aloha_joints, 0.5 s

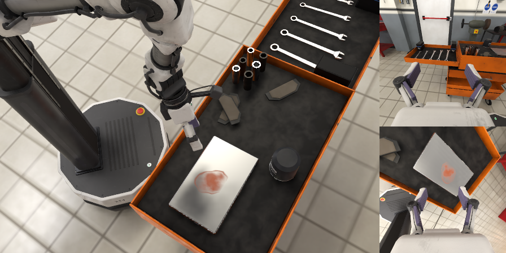R joints 117 29 129 36 41 123, 404 -411 970, 19 -30 -93, -9 -95 29, 70. L joints 89 43 107 98 -89 -19, 463 328 997, 78 -62 -7, -63 -78 -2, 96. Torso joints 846. Camera 384 -814 1774, 1 47 -88, 97 -21 -10
[1.549, 0.759, 1.870, 1.717, -1.561, -0.331, 1.00, 2.034, 0.499, 2.256, 0.632, 0.710, 2.144, 0.73, 0.846]

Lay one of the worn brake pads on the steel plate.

[1.549, 0.759, 1.869, 1.715, -1.561, -0.331, 1.00, 1.964, 0.204, 2.099, 0.799, 0.511, 1.860, 0.73, 0.845]
